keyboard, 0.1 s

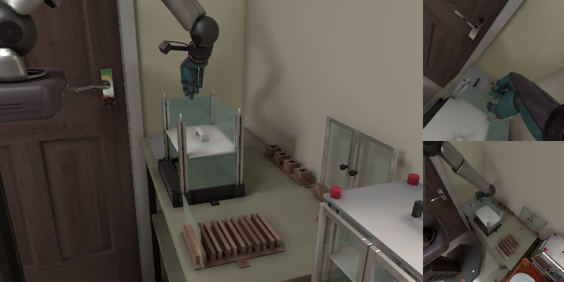R -69 257 1102, 0 99 13, -33 -12 94, 15, tips 15 33 124, 21 63 126, 3 63 126, -13 63 122, -28 73 110. Base. Camera 506, 0 35 94, 100 1 0

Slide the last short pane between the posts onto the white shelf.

> d1 r11 s14 e2 little 0 -2 0
